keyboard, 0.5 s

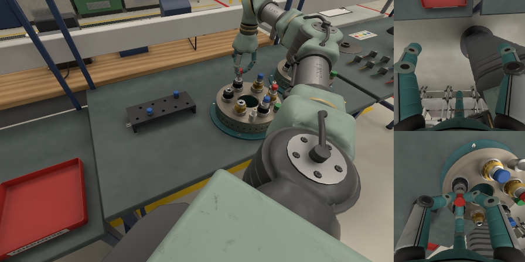R 180 417 703, 0 100 1, 47 1 -88, 16, tips 0 -15 145, 13 9 145, -14 9 145. L -342 217 18, 0 100 0, 60 0 80, 142, tips 0 82 147, 71 -41 147, -71 -41 147. Base. Head -53 49. Camera 581, 0 75 66, 100 0 0

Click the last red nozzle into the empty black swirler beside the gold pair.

R> d2 f17 w2 z10 index 0 1 1 middle 1 0 -3 L> w1
